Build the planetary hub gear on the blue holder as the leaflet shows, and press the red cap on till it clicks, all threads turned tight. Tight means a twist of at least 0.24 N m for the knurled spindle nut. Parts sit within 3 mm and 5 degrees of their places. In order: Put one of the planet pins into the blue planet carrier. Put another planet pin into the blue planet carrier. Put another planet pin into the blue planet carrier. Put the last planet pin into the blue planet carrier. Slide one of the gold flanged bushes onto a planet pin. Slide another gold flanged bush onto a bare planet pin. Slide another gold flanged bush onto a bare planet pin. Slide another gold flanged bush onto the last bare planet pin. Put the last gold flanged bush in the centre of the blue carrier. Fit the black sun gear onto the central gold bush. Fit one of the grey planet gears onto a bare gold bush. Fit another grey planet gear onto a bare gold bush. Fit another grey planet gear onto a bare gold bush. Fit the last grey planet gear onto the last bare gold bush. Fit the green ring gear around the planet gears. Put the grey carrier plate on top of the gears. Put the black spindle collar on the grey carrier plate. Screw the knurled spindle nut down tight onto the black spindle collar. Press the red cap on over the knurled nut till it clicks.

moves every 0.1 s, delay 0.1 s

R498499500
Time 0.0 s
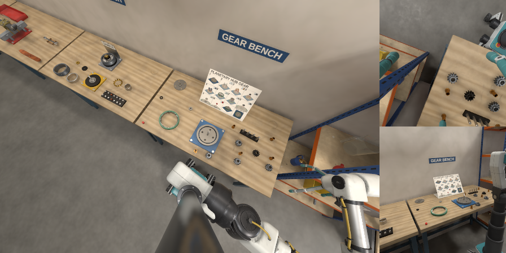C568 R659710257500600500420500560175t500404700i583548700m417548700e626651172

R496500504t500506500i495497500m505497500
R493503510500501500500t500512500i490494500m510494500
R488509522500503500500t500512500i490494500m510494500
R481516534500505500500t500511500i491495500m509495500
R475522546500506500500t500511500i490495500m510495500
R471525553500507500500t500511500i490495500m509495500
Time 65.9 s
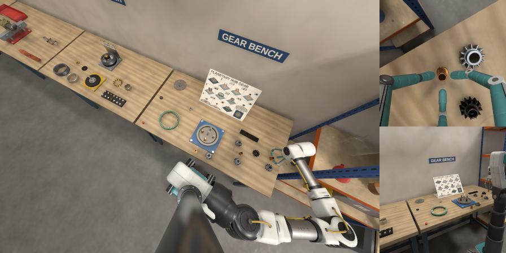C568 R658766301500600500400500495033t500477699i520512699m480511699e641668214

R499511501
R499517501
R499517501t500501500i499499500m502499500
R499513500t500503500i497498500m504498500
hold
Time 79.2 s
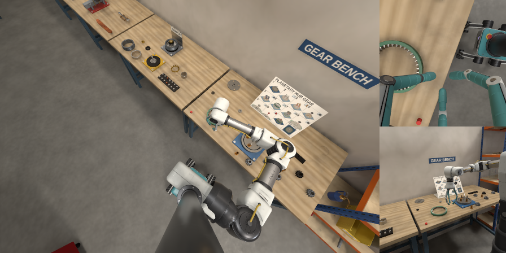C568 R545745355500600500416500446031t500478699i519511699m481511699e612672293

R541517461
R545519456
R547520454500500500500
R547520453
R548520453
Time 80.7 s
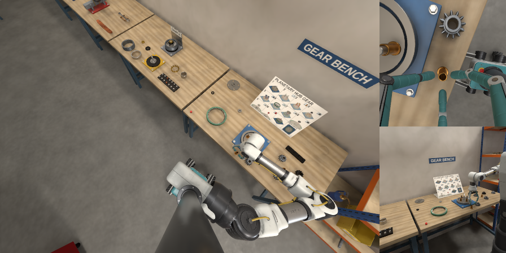C568 R593766311500600500416500446034t500476699i521511699m480512699e640676235

hold
hold
R497506501
R495513502
R495519502
R496520501t500502500i498499500m503499500
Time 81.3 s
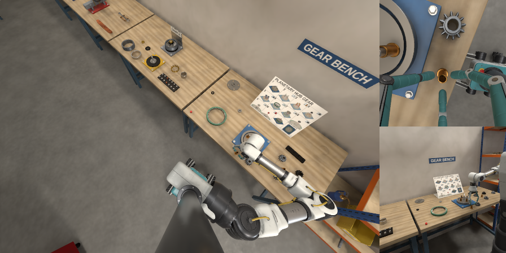C568 R593767311500600500416500446034t500476699i521511699m480512699e640677235

R498515500t500504500i496498500m504498500
R499509499i496498500m504498500
Rt500504500i496498500m504497500
Rt500504500i496498500m504498500
Rt500504500i496498500m504498500
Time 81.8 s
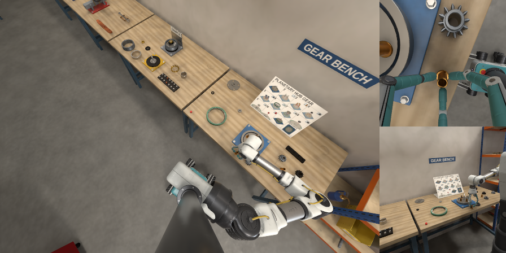C568 R592773311500600500416500446023t500482699i516509699m485509699e639680235

Rt500504500i496498500m504498500
Rt500504500i496498500m504497500
Rt500501500i499499499m502499499
Rt500504498i493496497m507496497
Rt500509497i488493495m513492495
R498498500t500512496i484491494m516491494
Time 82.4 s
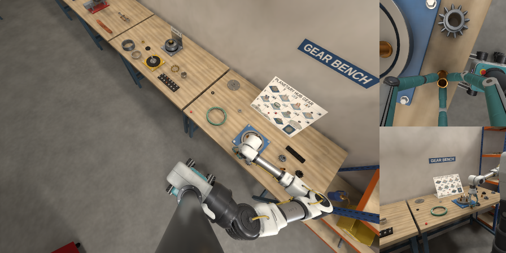C568 R592773311500600500416500446017t500485699i513507699m487507700e639680235

R498491500
R499482500t500507498i490495497m510494496
R501467501
R506454503500499499500
R517447507500497499500i490494496
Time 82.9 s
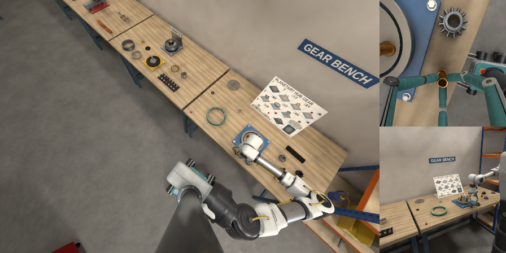C568 R592769311500600500416500446015t500485699i512507699m488507699e639678235

R530448511500494500500e507467492
R544458516499492500500e507469490
R555469519499491500500e505474492
R561480522499490500500
R563488523500490500500
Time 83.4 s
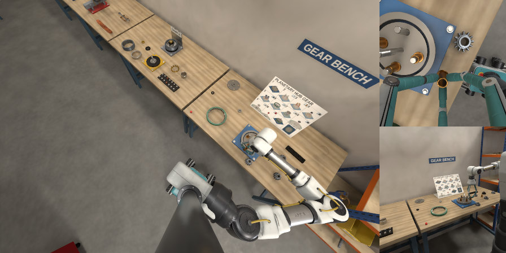C568 R605752315500600500420500440015t500485699i512507699m488507699e642667233

R562494523500491500500
R557499520500492499500
R545504516500494499500
R530508511501495499500t500508498i489494496m511493496
R516507506
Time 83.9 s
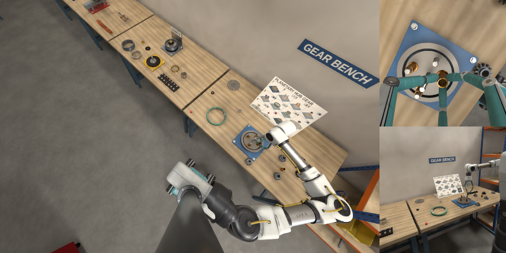C568 R629750324500600499428499430015t500485699i512507699m488507699e642664235

hold
hold
hold
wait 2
R499500500
R500501500i490495496m510494496
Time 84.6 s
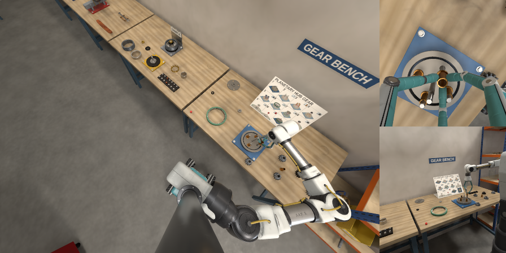C568 R633752326500600500430500429015t500485699i512507699m488507699e642665235

R500503500
R500504499
R499506499
R499506499
R499506500
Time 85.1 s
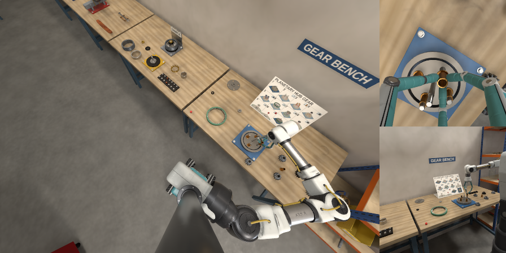C568 R634754325500600500430500429015t500486699i512507699m488507699e641666235

R498506500
R498506500
R498506500
R499506500
R499506500
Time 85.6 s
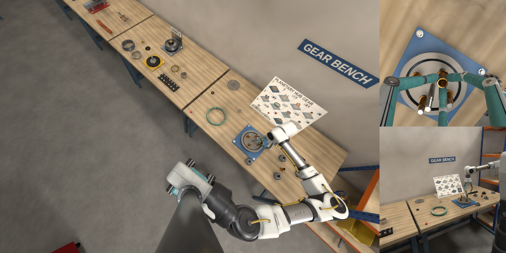C568 R634756325500600500430500429015t500486699i512507699m488507699e641667235

R498506500
R498506500
R498507499
R498507499
R499507499
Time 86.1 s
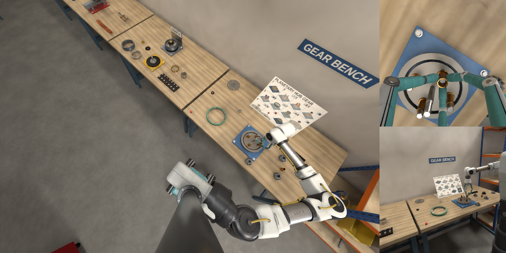C568 R634759326500600500430500429015t500486699i512507699m488507699e641669236

R499506500
R499506500
R499506500
R499506500
R498506500e500499501
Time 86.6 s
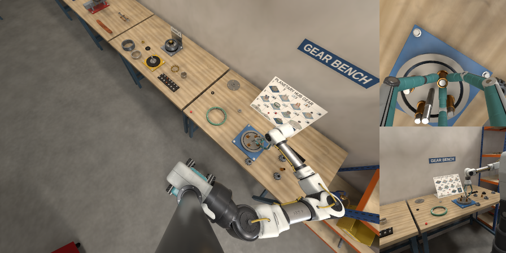C568 R634763325500600500430500429015t500486699i512507699m488507699e641670236

R498506500e500499501
R498506500e500500500
R499505500e499504501
Re499504500
hold
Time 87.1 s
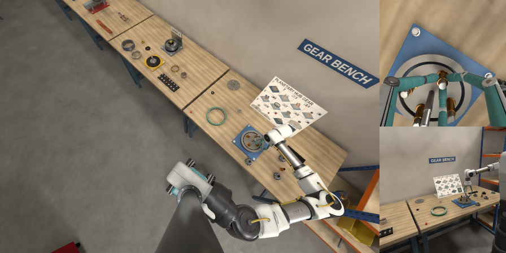C568 R634765326500600500430500429015t500486699i512507699m488507699e641670237

Rt500509497i489492496m512493496
R499500499t500510496i488491495m514492494
Rt500511496i486491495m516491494
Ri486491494
Rt500505498i493495497m508496497
R499499499499500500500t500500501i500500501m500500501
R499495499t500499500i501501500m499501500
R499489499t500499500i502501500m499501500
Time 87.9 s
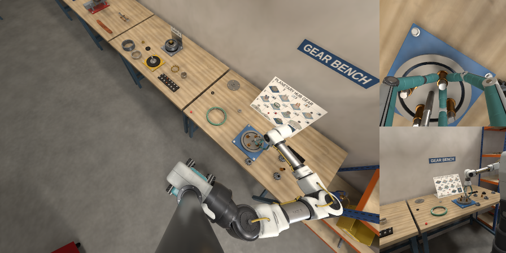C568 R634766326500600500430500429017t500485699i513507699m487508700e641671237

R502478496500501500500i500500499m500500499
R507466490500502500500t500499500i501500500m499500500
R517465479500504500500t500494500i506503500m494503500
R529474467500507500500i507504500
R538490456500509500500t500495500i505503500
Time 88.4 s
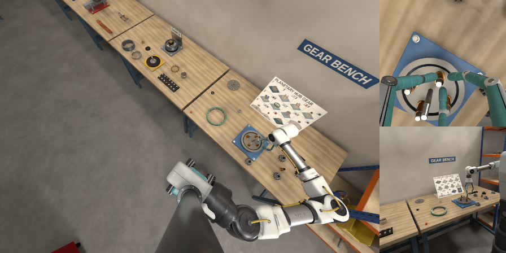C568 R637757322500600500428500431026t500480699i517509699m483510700e642668233

R543502451500511500500e501493454
R544510449500511500500e499495456
R544514449500512500500
R544515449500512500500
R544516448499512500500
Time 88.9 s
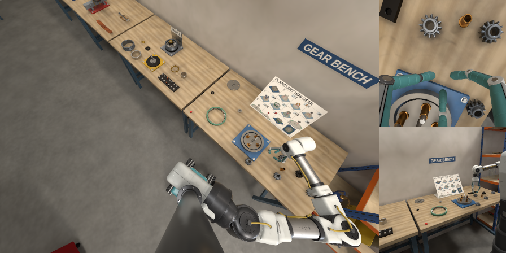C568 R656759301500600500418500443033t500477699i520511699m480512700e641664213

R543516449499512500500
R541515452500511500500
R535513459500509499500
R527509467500507499500
R518505478
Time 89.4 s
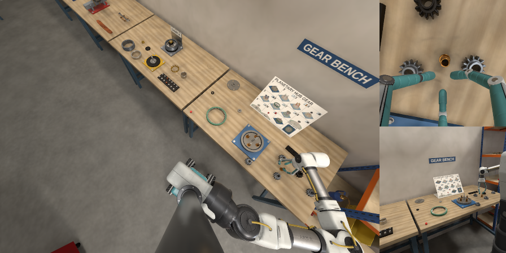C568 R671765285499600500411499455033t500477699i520511699m480512700e639664203

Rt500499501
hold
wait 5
R498498501
hold
hold
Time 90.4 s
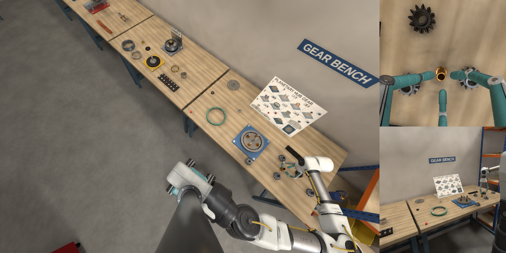C568 R674766281500600499410500457033t500476700i520511699m480512700e639664201

hold
R499505500
R499512500
R499518500
R500519500t500504500i499499501m503498500e501505507
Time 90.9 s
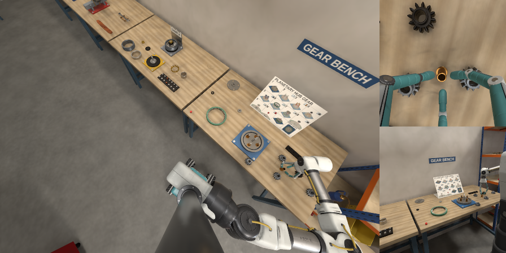C568 R674768281500600500410500457033t500476700i520511699m480512700e639665201

R499515500t500506500i497498501m505497500e501503506
R499508500t500506500i496498501
Rt500506500i495497500m505497500
Rt500506500i494497500m505497500
Rt500506500i494497500m505497500
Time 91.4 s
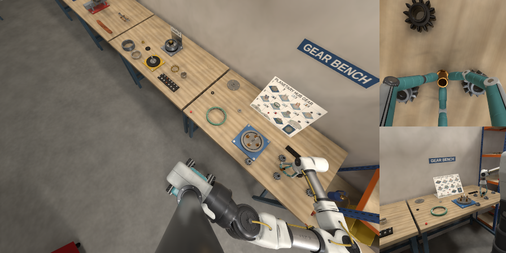C568 R675773281500600499410500457020t500484700i515508700m486508700e639666203

Rt500502499i498499499m501499499
Rt500506498i493496497m507496497
Rt500511495i487492494m513493494
R498499500t500514495i483490493m517490493
hold
R498497500t500511496
R498491500501500500500
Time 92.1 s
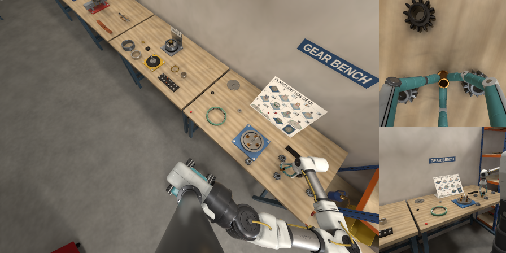C568 R675773281500600500410500457015t500488699i513507700m488507699e639666203

R496482502
R490469508
R482459517
R472456529500499499500
R463459538500498500500
